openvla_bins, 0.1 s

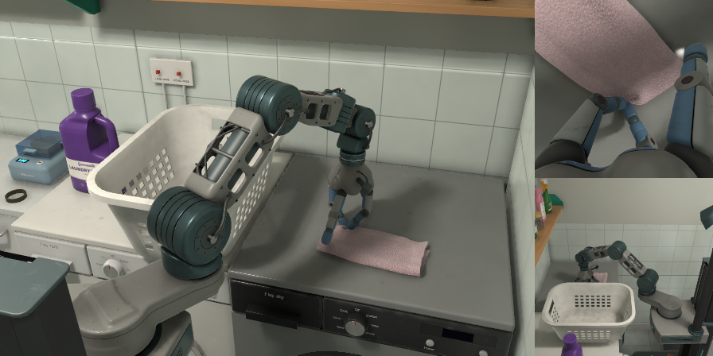R 197 107 1361, 0 91 41, -84 -22 49, 0, tips 0 -7 157, 118 0 144, 0 8 159, -117 0 144. Camera 811, -3 -86 -51

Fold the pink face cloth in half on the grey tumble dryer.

128 128 128 130 122 128 0 128 125 130 129 128 127 128 131 130 127 128 128
